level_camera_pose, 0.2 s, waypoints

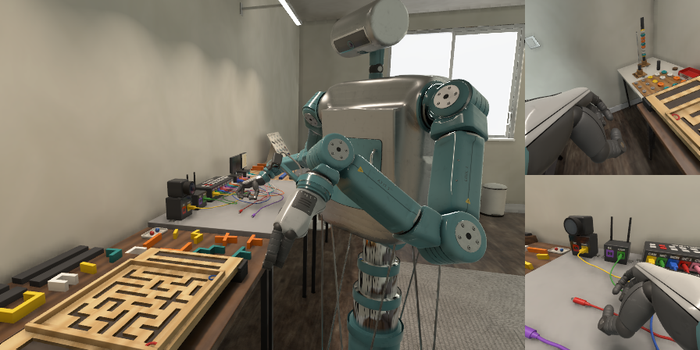R -79 397 1553, -19 78 -60, -96 -1 29, 14, tips 17 27 107, 17 67 108, 6 43 74. L 7 246 537, -42 91 8, 19 0 98, 10, tips 17 -29 106, 17 -65 108, 7 -44 74. Base. Camera 436, 0 18 98, 100 0 0
R480599638481578440404499529014t500500500i500500500m500500500 L502562384458591508519500598010t500500500i500500500m500500500 B500500500

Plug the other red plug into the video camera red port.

R479601635482578440404499529014i499500500m500500499 Lt500499500
